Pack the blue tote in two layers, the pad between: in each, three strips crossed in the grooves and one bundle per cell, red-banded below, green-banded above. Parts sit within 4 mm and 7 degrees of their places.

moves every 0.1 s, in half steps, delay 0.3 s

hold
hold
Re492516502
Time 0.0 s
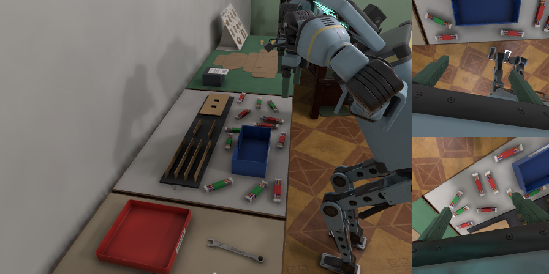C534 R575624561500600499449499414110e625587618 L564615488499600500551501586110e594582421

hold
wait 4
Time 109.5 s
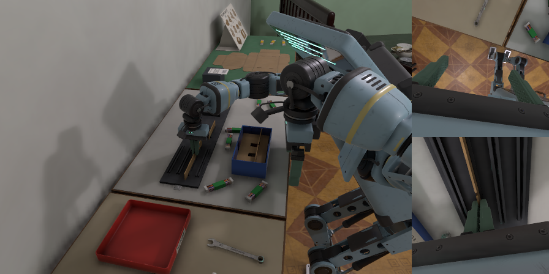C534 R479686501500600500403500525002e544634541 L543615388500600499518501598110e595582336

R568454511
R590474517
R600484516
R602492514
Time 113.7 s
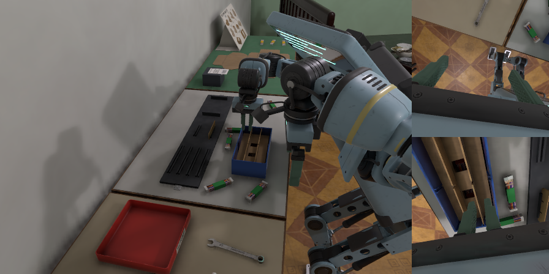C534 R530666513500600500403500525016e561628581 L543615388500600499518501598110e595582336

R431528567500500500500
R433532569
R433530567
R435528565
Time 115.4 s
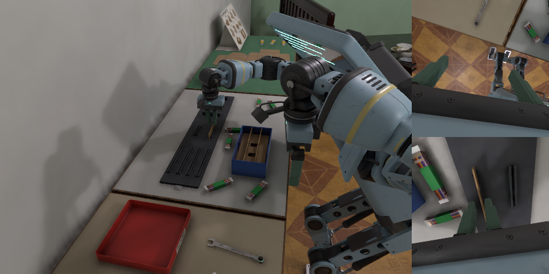C534 R496681547500600500403500525016e564633583 L543615388500600499518501598110e595582336

R500512500
hold
hold
R500498500500500500484
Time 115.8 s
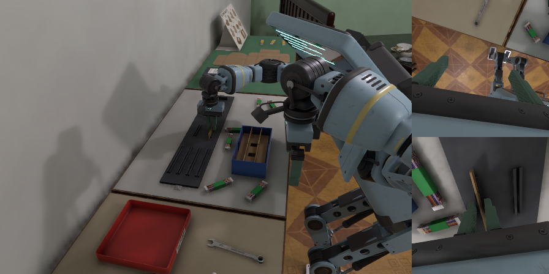C534 R496687547500600500403500525016e564636583 L543615388500600499518501598110e595582336

hold
hold
hold
hold
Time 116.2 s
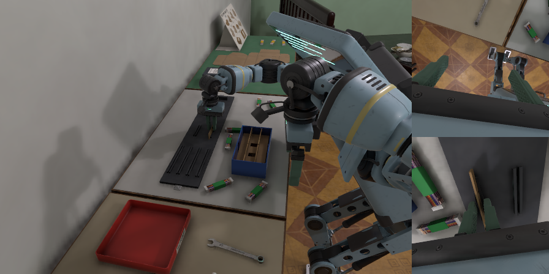C534 R496687547500600500403500525014e564636583 L543615388500600499518501598110e595582336

hold
R500486500
R500468500
R502442498500498500500
R506426494500494500500
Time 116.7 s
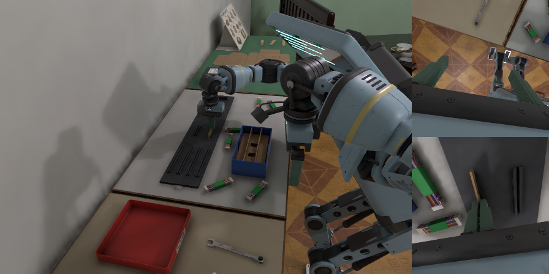C534 R496687547500600500403500525002e564636583 L543615388500600499518501598110e595582336

R516436482500482500500
R528464470500470500500
R533486463500464498500
R533494463500462498500
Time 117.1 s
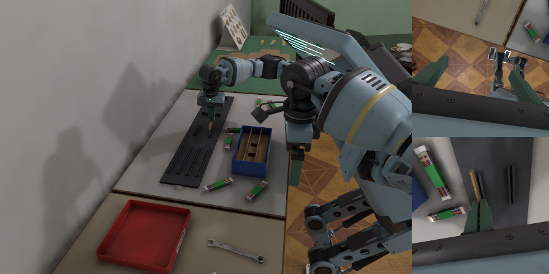C534 R497674546500600500402500522002e564631583 L543615388500600499518501598110e595582336

R533496463500462500500
R533496463500464500500e504494504
R533496463498464498500
R531496464498464498500
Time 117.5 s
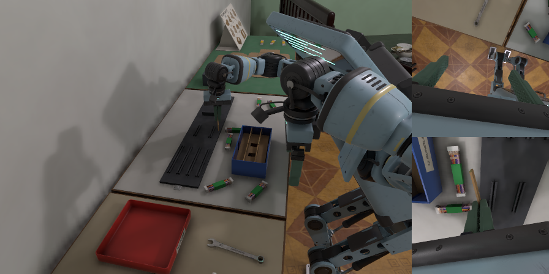C534 R504671538500600501400500495002e564630584 L543615388500600499518501598110e595582336

R531498464500464500500
R533498463500464500500
R533496463500462498500
R533496463500462498500
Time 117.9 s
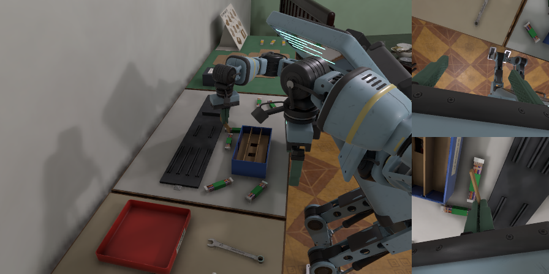C534 R511670531500600500405500469002e565629584 L543615388500600499518501598110e595582336

R533496463500464500500
R533496463500464500500
R531496464500464500500
R531496464500464500500
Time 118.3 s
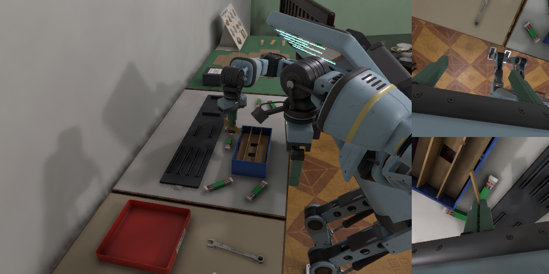C534 R518669523500600500418500443002e564629583 L543615388500600499518501598110e595582336

R533496463498464498500
R533496463498464498500
R533496463500464500500e488490484
R531498464500464500500
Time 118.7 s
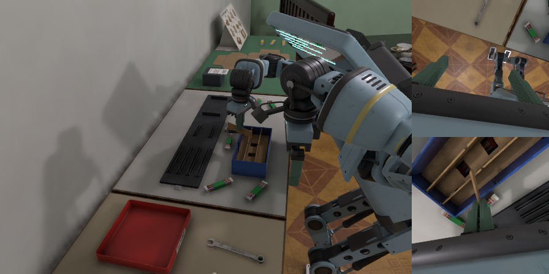C534 R525669515499600501436500423002e562629581 L543615388500600499518501598110e595582336

R531496464500464500500
R530496470500468498500
R522498478500476498500
R514500486500484500500
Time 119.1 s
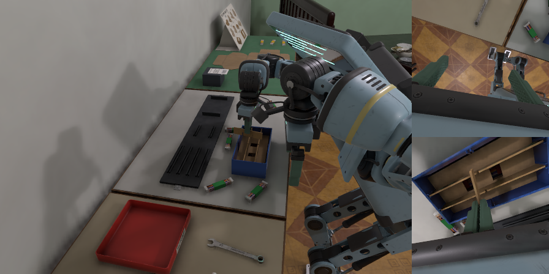C534 R532668507499600500459500409002e559628578 L543615388500600499518501598110e595582336

R506500492
hold
hold
hold
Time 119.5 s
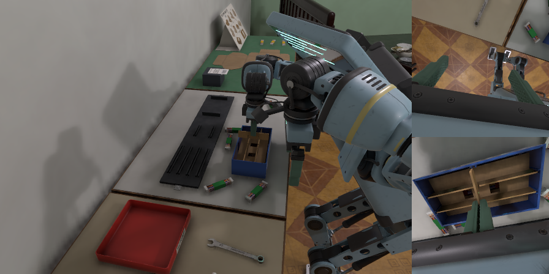C534 R537667502500600500474500403002e557628575 L543615388500600499518501598110e595582336

R500512500
R500526500
R500530500
R500528500
R502534500
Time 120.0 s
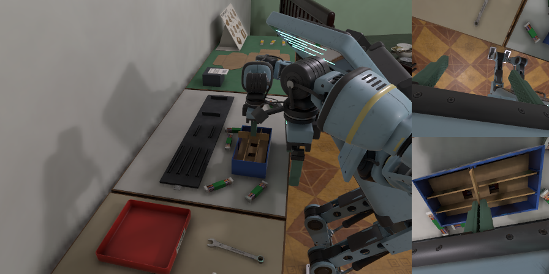C534 R536668502500600500474500403002e557628575 L543615388500600499518501598110e595582336

R502538500
R500532500
R500524500
R500516500
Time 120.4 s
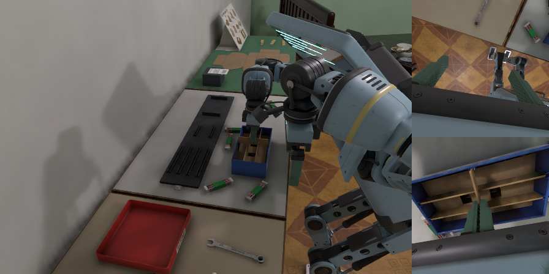C534 R537675502500600501474500403002e557632575 L543615388500600499518501598110e595582336

hold
hold
hold
R500500500500500500514
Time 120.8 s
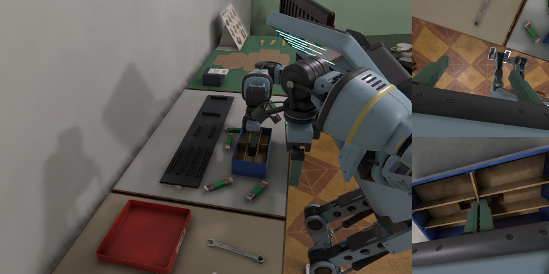C534 R537681502500600501474500403002e558636575 L543615388500600499518501598110e595582336

hold
hold
hold
R498492500
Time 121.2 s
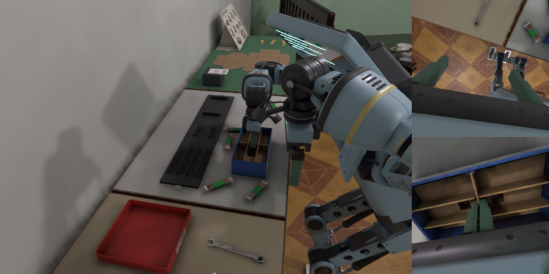C534 R537681502500600500474500403004e558636575 L543615388500600499518501598110e595582336

R498476500
R500450502
R502420508500502500500e500450502
R506422532500510498500e518430524
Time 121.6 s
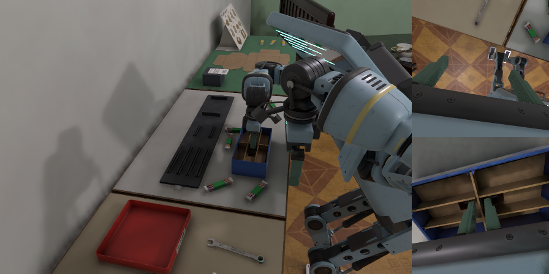C534 R536680502500600500474500403016e558635575 L543615388500600499518501598110e595582336

R513450568498524496500e549448561
R519478598498534494517
R524500608498538494500
R524510608498538494500
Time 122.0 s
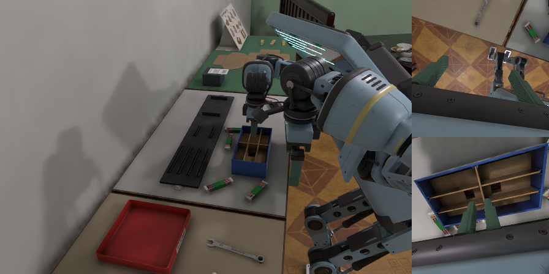C534 R537666505500600500471500404016e559625577 L543615388500600499518501598110e595582336

R524512608496538494500
R524510610496540494500e603510566
R524512608498540496500e603502554
R524512608498538496500
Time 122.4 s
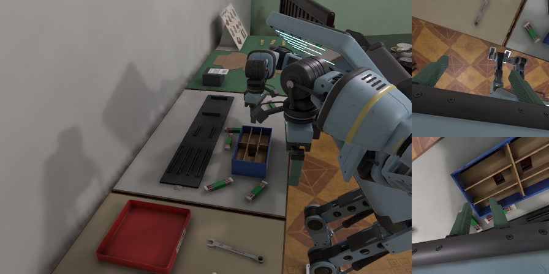C534 R542664527504600498447500415033e576625594 L543615388500600499518501598110e595582336

R522510608496538496500
R522512608496538496500
R522510608496538496500
R522512608496540496500
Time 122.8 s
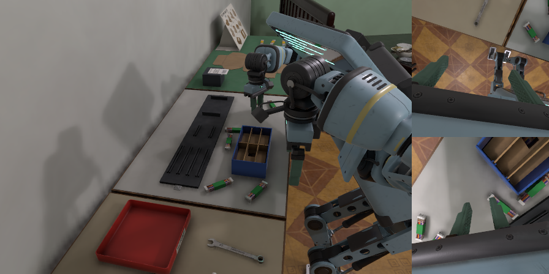C534 R546666547505600494427499432033e598627607 L543615388500600500518501598110e595582336

R522512608496538498500
R522512610494538498500
R520510608494538498500
R520512606496538498500
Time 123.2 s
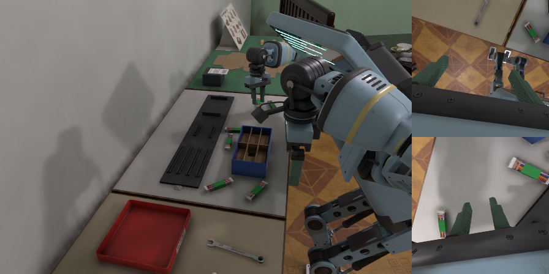C534 R551669574505599487409500459033e617628611 L543615388500600500518501598110e595582336

R520512608496540500500
R520512606496538500500
R518510602496536500500
R515508586496530500500
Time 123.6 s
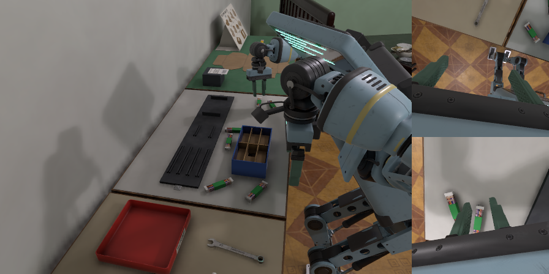C534 R556672597502598482401500486033e630628612 L543615388500600499518501598110e595582336

R511506562498522500500
R505504534500512500500
hold
R500500502
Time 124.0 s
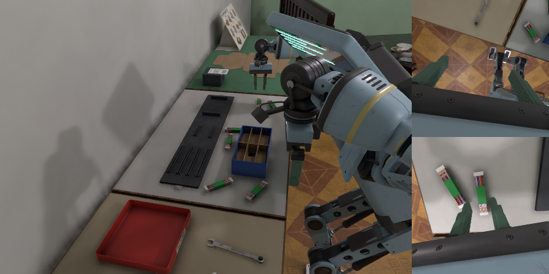C534 R560674618497597477401500513033e635628611 L543615388500600499518501598110e595582336

R500500500500500500500
hold
hold
R502508506500500500496
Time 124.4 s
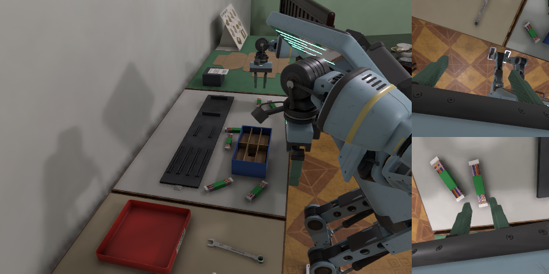C534 R560674623496597477402500518033e636628611 L543615388500600499518501598110e595582336

R502520514
R504542516
R502562512
R502562506
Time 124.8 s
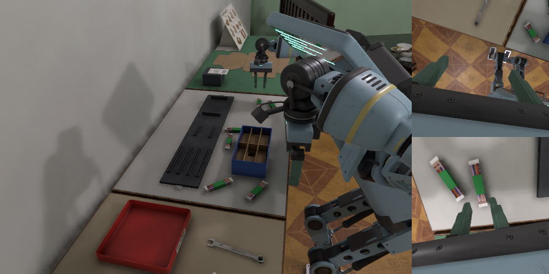C534 R560675623496597477402500518029e636628611 L543615388500600499518501598110e595582336

R500550502
R500534500
R500522500
hold
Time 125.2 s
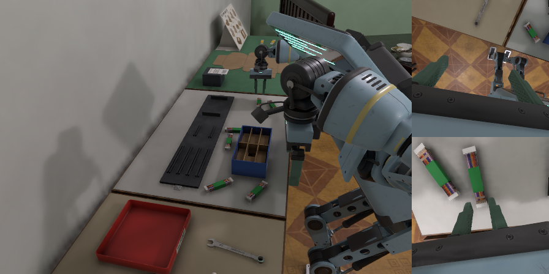C534 R561686626496597477402500518029e635629611 L543615388500600499518501598110e595582336

R500504500
R500500500
R500500500500500500491
hold
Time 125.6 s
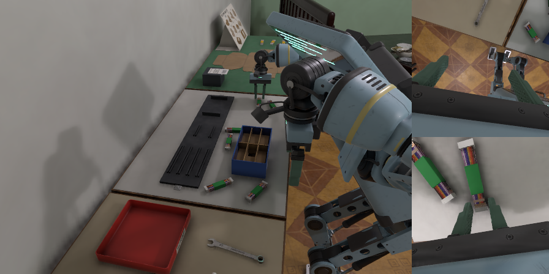C534 R561691626496597477402500518029e635629611 L543615388500600499518501598110e595582336

hold
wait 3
R500484500
R500466498
R500440494
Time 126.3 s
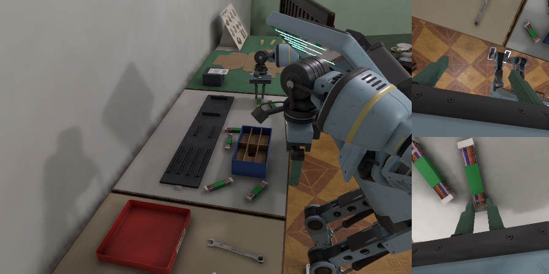C534 R561691626496597477402500518022e635629611 L543615388500600499518501598110e595582336

R498420484
R493432450502502500500
R489458416504502498500
R486476396506502498500
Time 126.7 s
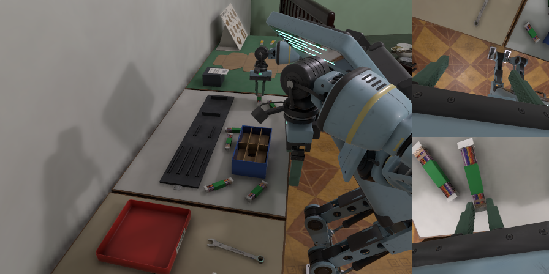C534 R561684625496597477402500518022e636629611 L543615388500600499518501598110e595582336

R486484392506502498500
R486486392504502500500
R486488390504502500500
R486486390504500498500
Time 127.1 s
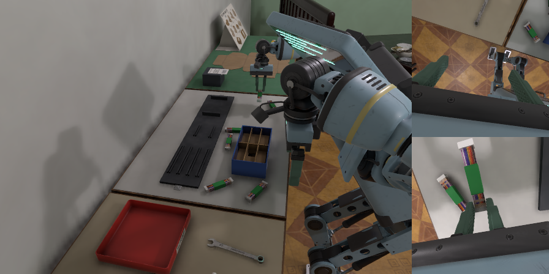C534 R559674610496598480402500519022e637627611 L543615388500600499518501598110e595582336

R486486392504500498500
R486486394504502500500
R486486392504502500500e432502501
R486486390504502498500
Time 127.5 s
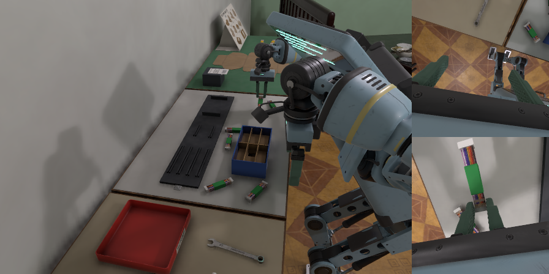C534 R556671587497599485402500520022e632628612 L543615388500600499518501598110e595582336

R486486392504502498500
R486488394504502498500
R486486394504502500500
R486486392504502500500
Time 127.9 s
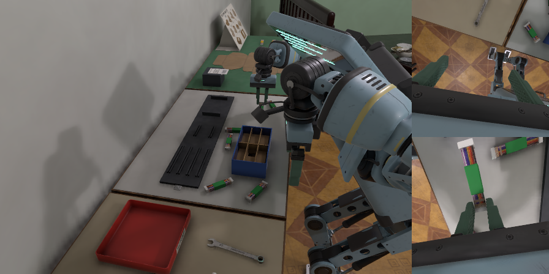C534 R554668566497599488402499521022e617629611 L543615388500600499518501598110e595582336

R488486392506502498500e383486450
R486486392506502498500
R486486392504502500500
R486488392504502500500
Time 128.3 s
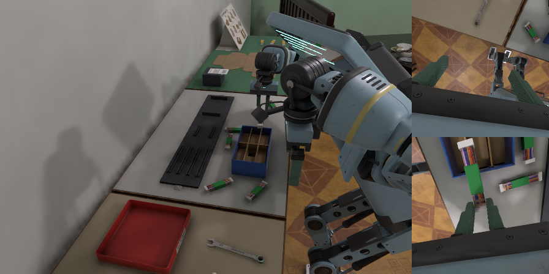C534 R551665540498600492403500523022e595630605 L543615388500600499518501598110e595582336

R486488394504502498500
R486486396504502498500e421460411
R489488404504502500500e439446417
R491490430e459464435
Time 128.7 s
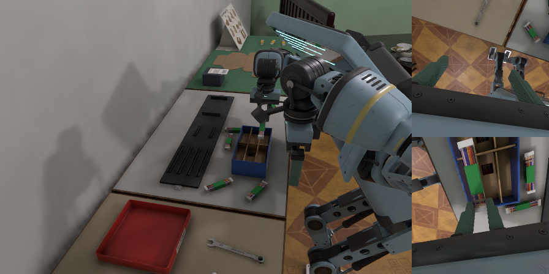C534 R548662517499600497403500524022e570626590 L543615388500600499518501598110e595582336

R495494456500500500500e475486456
R498496480500500500500e490492482
hold
hold
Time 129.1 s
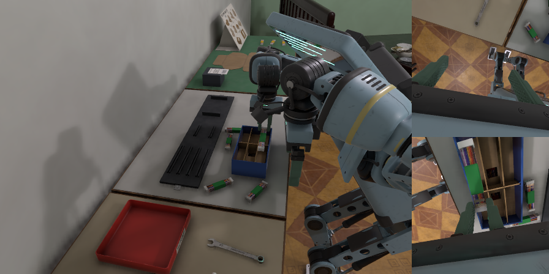C534 R545659497500600500403500525022e556618572 L543615388500600499518501598110e595583336

hold
R498512500
R500528498
R500546498
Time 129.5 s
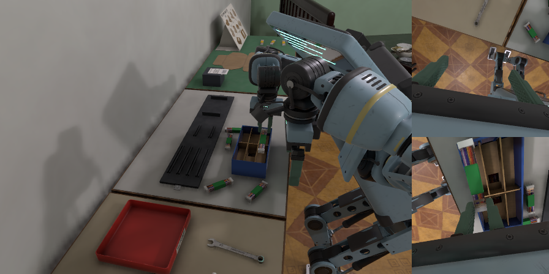C534 R545659495500600500403500526022e555617570 L543615388500600499518501598110e595582336

R500558498
R502560500
R502550500
R500534500
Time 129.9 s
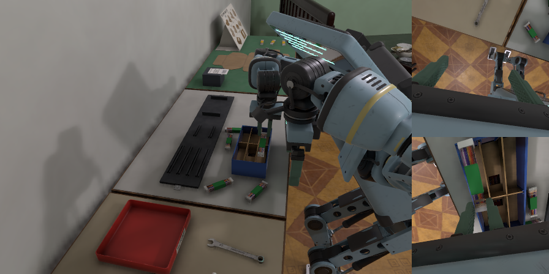C534 R545664494500600500403500526022e555620570 L543615388500600499518501598110e595582336

R500522500500500500503
hold
hold
hold
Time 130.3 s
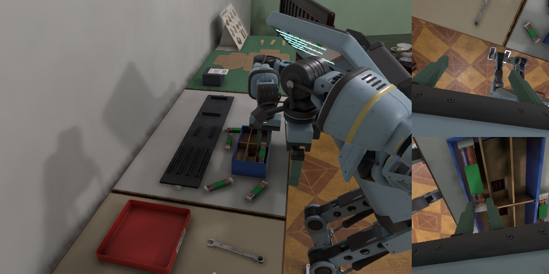C534 R545675494500600500403500526022e554627570 L543615388500600499518501598110e595582336

R500500500
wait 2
R500488500
R496474504
R484460518498500500500
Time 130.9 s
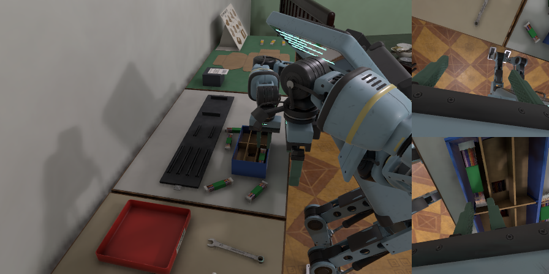C534 R545677494500600500403500526025e554628570 L543615388500600499518501598110e595582336

R473458538494498500508
R457478561492496502500
R447502575490494502500
R443514579490494502500
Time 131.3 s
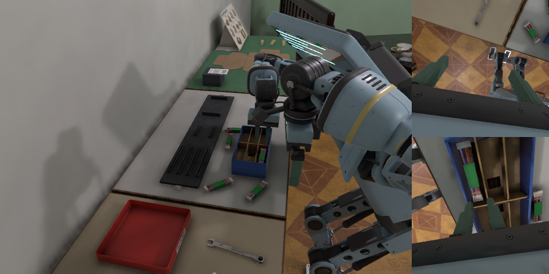C534 R543670497500600499403500525025e555625572 L543615388500600499518501598110e595582336

R441514579490496502500e547514551
R441514579490496502500e545510545
R443514579490496502500
R447514575490496502500
